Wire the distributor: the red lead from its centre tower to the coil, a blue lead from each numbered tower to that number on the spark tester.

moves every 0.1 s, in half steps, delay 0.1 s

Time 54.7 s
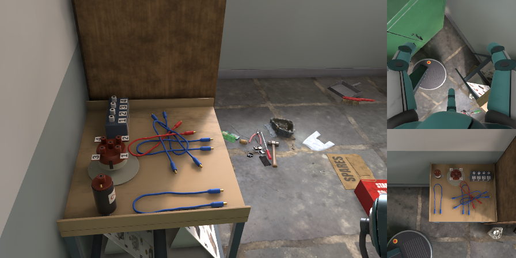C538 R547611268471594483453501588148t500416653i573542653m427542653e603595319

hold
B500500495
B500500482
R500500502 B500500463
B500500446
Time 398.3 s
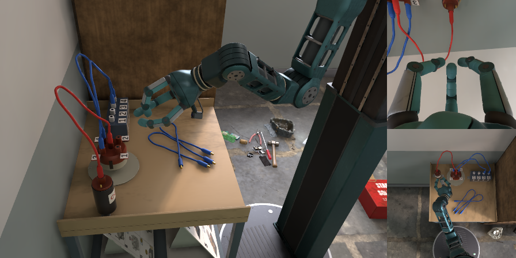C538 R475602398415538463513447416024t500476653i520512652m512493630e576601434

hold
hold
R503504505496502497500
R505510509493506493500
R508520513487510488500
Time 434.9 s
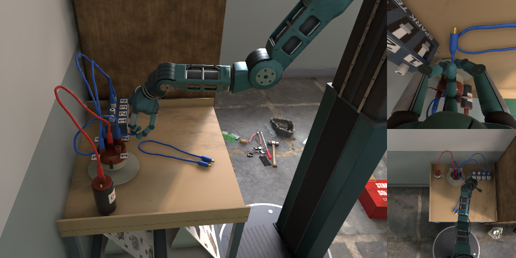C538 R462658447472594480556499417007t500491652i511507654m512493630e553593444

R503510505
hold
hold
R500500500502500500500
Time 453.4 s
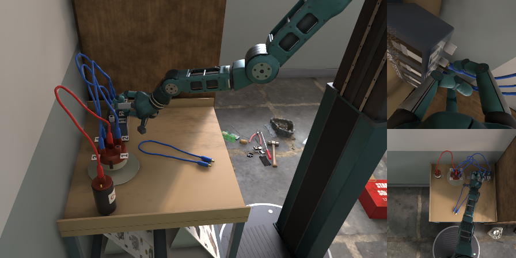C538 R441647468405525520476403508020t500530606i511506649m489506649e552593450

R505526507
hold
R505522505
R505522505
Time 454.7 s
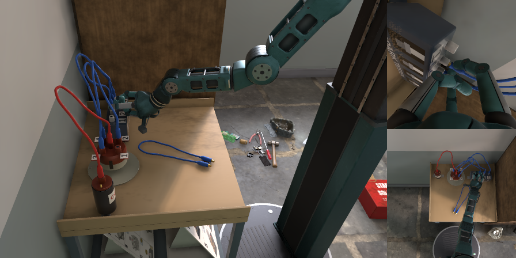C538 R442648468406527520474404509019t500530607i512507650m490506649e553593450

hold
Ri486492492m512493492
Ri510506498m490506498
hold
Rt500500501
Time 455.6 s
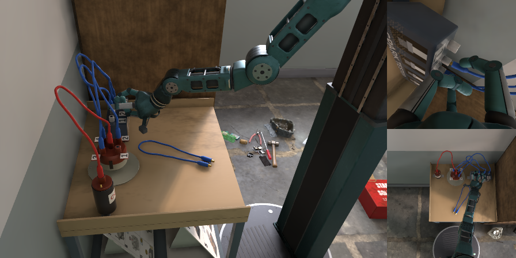C538 R442648468406528520474404509040t500530607i525514647m477513647e553593450

Ri493496504
Ri495497503m502499503
Rm502499502
Ri498499501
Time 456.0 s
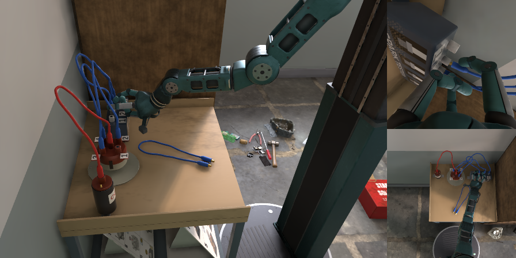C538 R442648468406527520474404509037t500530607i522513652m478513651e553593450

Ri497498501
hold
R500496500i496498500
R498488498502502498500i497498499
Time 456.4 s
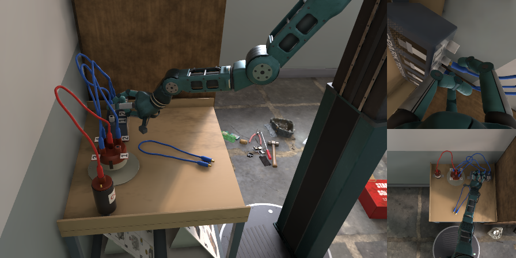C538 R442648468406527520474404509035t500530607i520512653m480512652e553593450

R499482496i497498497
R499480496504504499500i499500496
R501484496i502501497
R499486494502502498500i505503498
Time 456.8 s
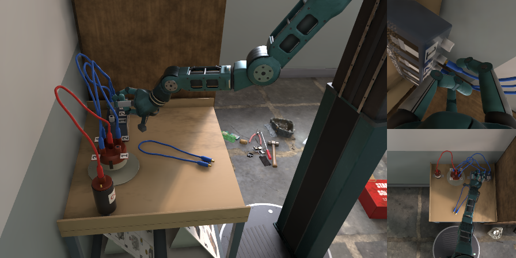C538 R442645468407528522473404508032t500530607i518510651m480512652e554594449

R499492494i507504501
Ri502501502
R500500500i499500503
hold
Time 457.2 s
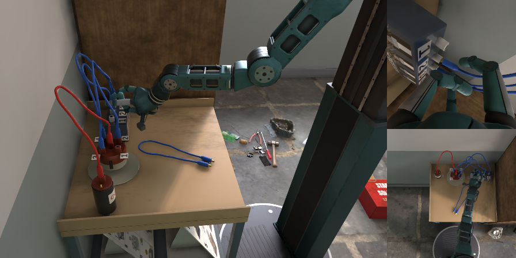C538 R442643467407529523472404507037t500530607i523513651m480512652e554594448

Ri498499501
R502500500
hold
hold
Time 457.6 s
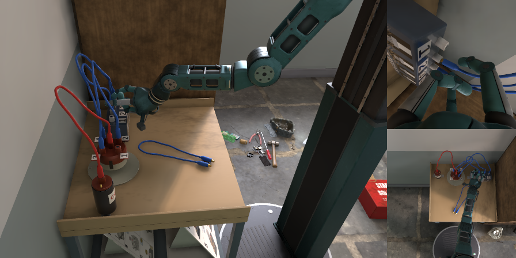C538 R442643467407529523472404507035t500530607i521512653m480512652e554594448

hold
Ri486492498m514492498
Ri479488489m521488489
Ri479488488m521488488
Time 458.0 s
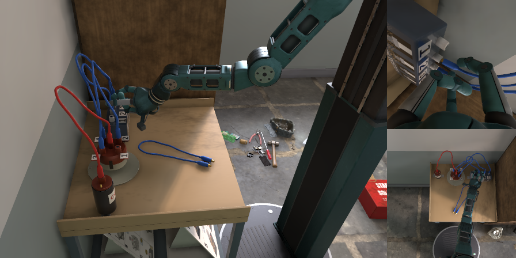C538 R442643467407529523472404507026t500530607i516509652m485508652e554594448

Ri479488486m520488486
Ri480488486m520488486
hold
Rm520489486
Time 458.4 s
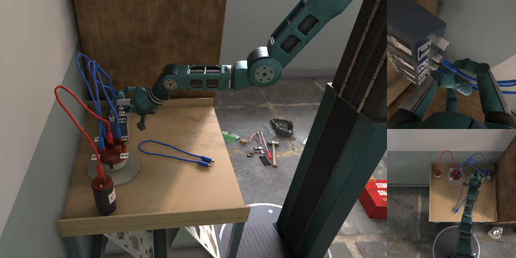C538 R442643467407528523472404507021t500530607i512507650m489507650e554594448

hold
Rt500500499
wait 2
R500500502
R499502504
R497502504
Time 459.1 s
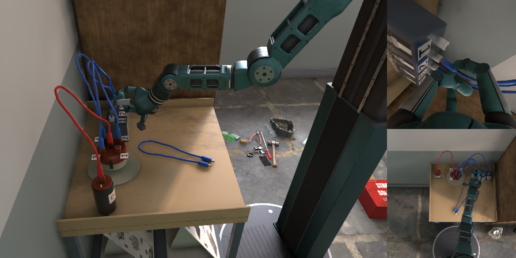C538 R442643467407528523472404507021t500530606i512507650m489507650e554594448

R497504504
R497506504
R499508504
R500510502
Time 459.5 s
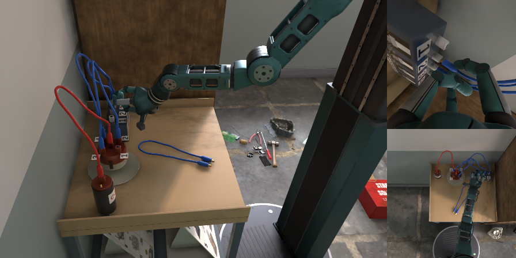C538 R441643467407528523473404507021t500529606i512507650m489506650e553594448

R500512502
R502514502
R502516502
hold
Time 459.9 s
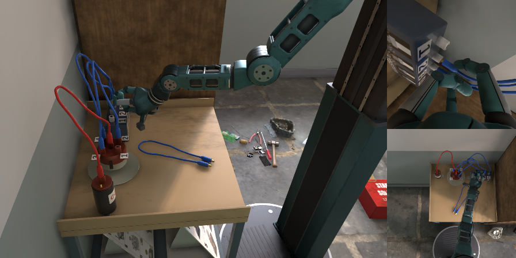C538 R441644467407527523474404507021t500530606i512507650m489506650e553593449

R500516502
hold
hold
R502516500
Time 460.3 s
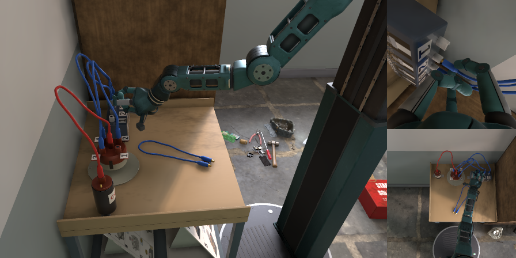C538 R441644468406527523474404507021t500530606i512507650m489506650e553593449

hold
hold
R502518502
hold
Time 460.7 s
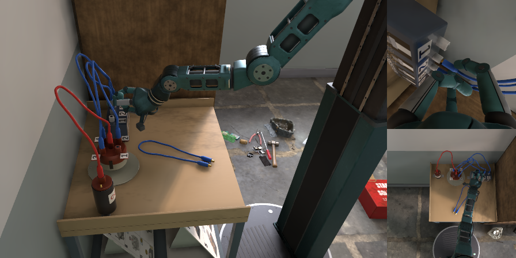C538 R441644467406527523474404507021t500530606i512507650m489506650e553593449

R502520502
R504522501
R504522501
R504524501
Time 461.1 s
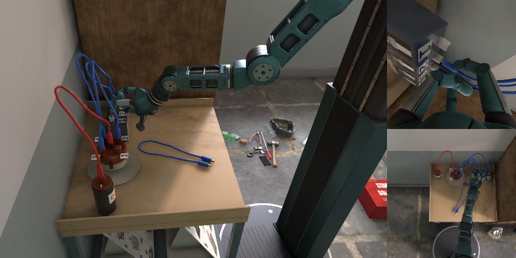C538 R441644467406527523474404507021t500530606i512507650m489506650e553593449

R502524502
R502526502
hold
R504528501
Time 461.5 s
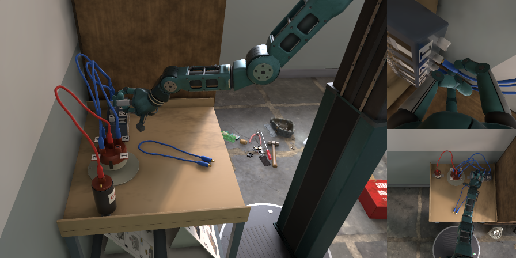C538 R441644468406526523475403506021t500529606i512507650m489507649e552593449

hold
hold
hold
hold
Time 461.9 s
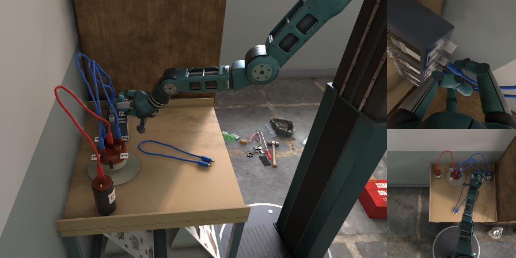C538 R441647468407528523473404507021t500530606i512507650m489506649e552593449

hold
hold
hold
hold
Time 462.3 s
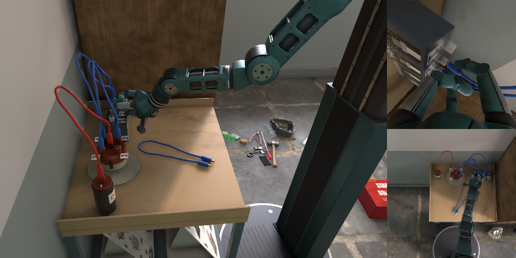C538 R441647468407528523473404507021t500530606i512507650m489506649e552593449

hold
hold
hold
hold
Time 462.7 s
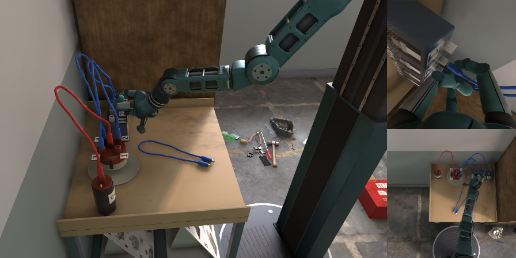C538 R441647468407528523473404507021t500530606i512507650m489506649e552593449

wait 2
Rt500500501i487492492m512493492
Ri510506498m490506498
hold
R500506500500500498500i510506498m490506498
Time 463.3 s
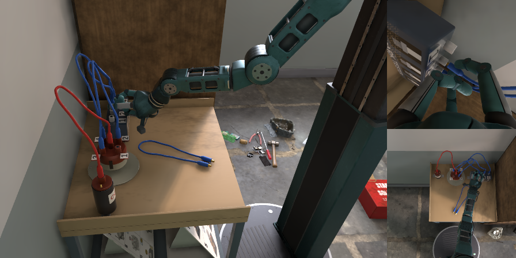C538 R441648468407528523472404507026t500530607i516509649m486508647e552593449

Ri510506500m490506500
R500498500t500500499i502501503m496502503
Ri498499504m500500505
Rm504498504
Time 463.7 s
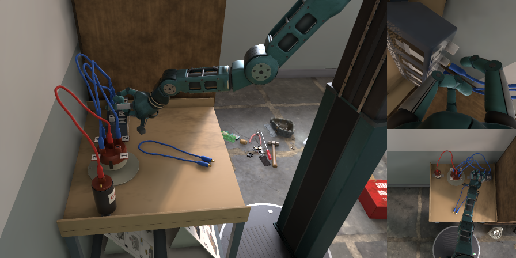C538 R441648468407529523472404507041t500530606i525514650m476514649e552593449

Ri496498502m503498503
Rt500500501
hold
hold
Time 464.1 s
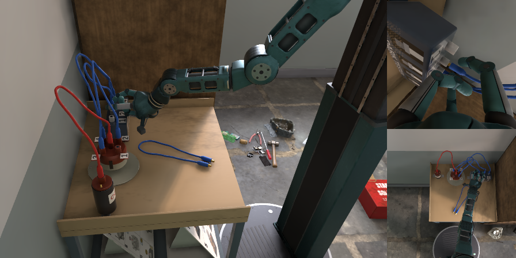C538 R441648468407529523472404507035t500530607i521512652m479512653e552593449

R500492498
R501486496
R501480496
R501478496
R501476496
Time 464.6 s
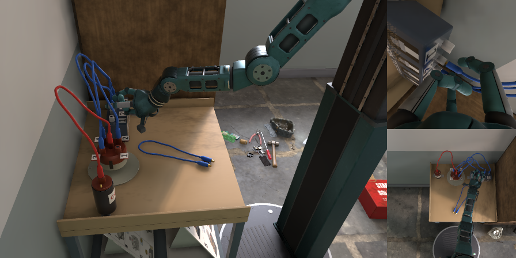C538 R441645467407529523472404507035t500530607i521512652m479512653e553593448

R501478496
R499480496
R499482496
hold
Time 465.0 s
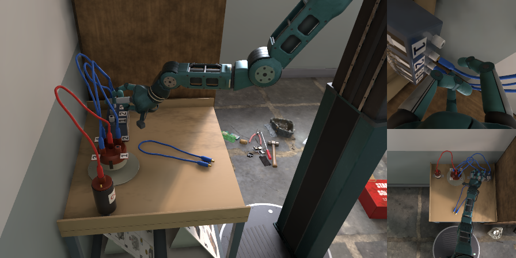C538 R441641466407529523472404507035t500530607i521512652m479512653e554594448

hold
R500500500
hold
hold
R502500500
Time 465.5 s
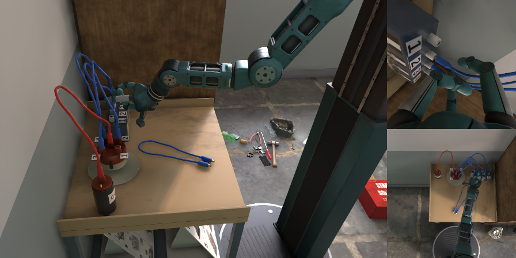C538 R441639466407529523472404507035t500530607i521512652m479512653e555594448

R504500499
R506500499
hold
hold
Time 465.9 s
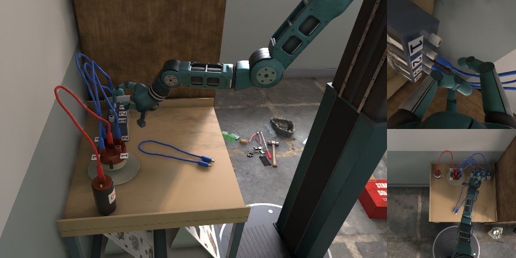C538 R442640466407529523472404507035t500530607i521512652m479512653e555595448

R500500500
hold
hold
Ri492495500m509495500
Ri488493500m512493500
